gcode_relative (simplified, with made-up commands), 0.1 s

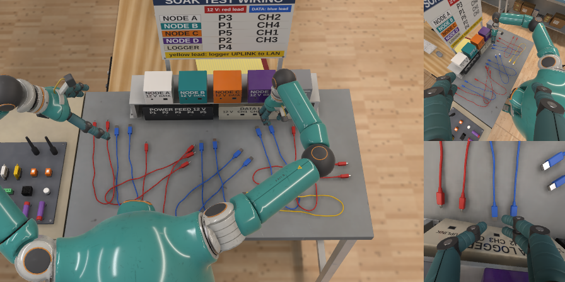R 481 -511 931, 5 4 -100, -9 100 3, 25, tips 0 -22 146, 12 20 147, -12 20 147. L 295 29 1414, 19 -60 -78, -95 -30 0, 126, tips 0 75 145, 12 -74 147, -12 -74 147. Base. Camera -428 -143 2433, 50 -8 -86, -19 -98 -2

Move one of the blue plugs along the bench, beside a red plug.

T1 G91 G1 X-2.8 Y1.2 Z-9.0 A0.0 B0.0 C-0.5 S24.7
